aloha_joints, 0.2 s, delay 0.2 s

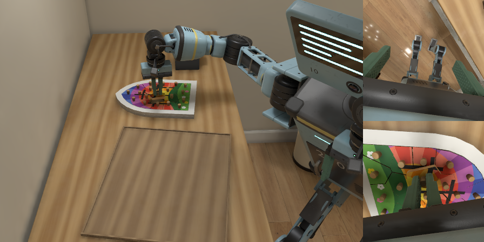R joints 129 115 -86 87 -93 100 -89, 217 -736 75, 1 1 -100, 87 -49 0, 11. L joints 140 27 -60 114 -57 115 -81, 350 107 289, 0 0 -100, 0 -100 0, 110. Torso joints 331. Base. Camera 1004 322 915, -52 -61 -60, -76 66 -1
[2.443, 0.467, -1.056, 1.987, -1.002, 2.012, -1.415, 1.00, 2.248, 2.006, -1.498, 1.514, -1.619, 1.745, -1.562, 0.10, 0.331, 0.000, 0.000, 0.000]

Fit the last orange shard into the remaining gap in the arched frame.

[2.443, 0.467, -1.056, 1.987, -1.002, 2.013, -1.415, 1.00, 2.243, 2.003, -1.552, 1.447, -1.628, 1.679, -1.742, 0.05, 0.331, 0.000, 0.000, 0.000]
